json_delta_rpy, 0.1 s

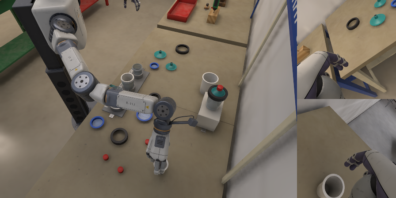R 434 -808 1022, 0 1 -100, -38 -92 -1, 82, tips 15 -2 124, 24 95 125, 6 95 126, -10 40 66, -22 39 60. L 452 327 1092, 0 -1 -100, -84 55 0, 88, tips 15 5 124, 24 -98 126, 6 -98 125, -10 -40 66, -22 -39 59. Base. Camera 342 -1063 1731, 10 62 -78, 99 -17 -1

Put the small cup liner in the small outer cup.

{"left": {"position": {"x": 0.3, "y": 0.5, "z": 0.4}}}
